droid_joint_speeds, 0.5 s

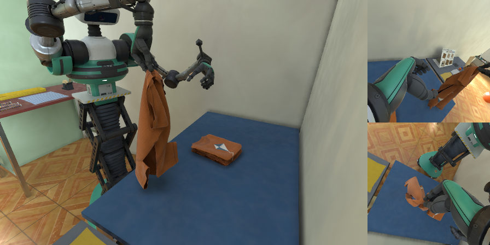R joints 119 14 -101 60 -64 100 41, 549 -59 486, 58 6 -82, -81 -7 -58, 0, tips 16 41 124, 22 53 127, 4 45 125, -12 47 122, -27 49 109. L joints 32 40 -7 98 86 -63 37, 550 185 414, 0 -90 -44, -100 0 -1, 62, tips 15 -9 124, 21 -85 125, 4 -85 125, -12 -86 122, -27 -88 109. Torso joints 368. Base. Camera 1094 -450 585, -64 65 -41, 71 70 1

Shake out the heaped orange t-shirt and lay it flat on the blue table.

[0.00, 0.00, 0.00, 0.00, 0.00, 0.00, 0.00, 1.00, 0.000, 0.000, 0.000, 0.000, 0.000, 0.000, 0.000, 0.000, 0.000, 0.000, 0.000, 0.000, 0.000, 0.000, 0.000, 0.00, 0.00, 0.00, 0.00, 0.00, 0.00, 0.01, 0.38, 0.000, -0.006, 0.000, 0.000, 0.004, 0.000, 0.000, 0.005, 0.000, 0.000, 0.006, 0.000, 0.000, 0.006, 0.000, 0.000, 0.000, 0.000, 0.000]
